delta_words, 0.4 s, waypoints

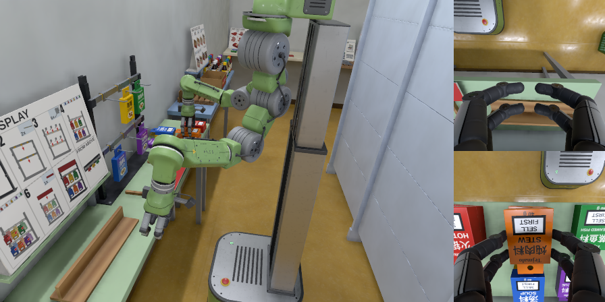R -170 645 1442, 0 100 0, -10 0 -99, 65, tips 19 -40 147, 18 41 147, -18 41 146, -18 -40 147. L -165 586 622, -17 99 2, -14 0 -99, 15, tips 18 15 130, 18 -15 131, -18 -15 131, -18 16 131. Base. Camera 698, 3 47 88, 100 -6 0

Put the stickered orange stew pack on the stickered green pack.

R left 9 up 38 near 42 tipaway 0 close 15t500514498i500479497m500480497r500521496 L right 0 close 1t500500500i500500500m500500500r500500500 B500500500
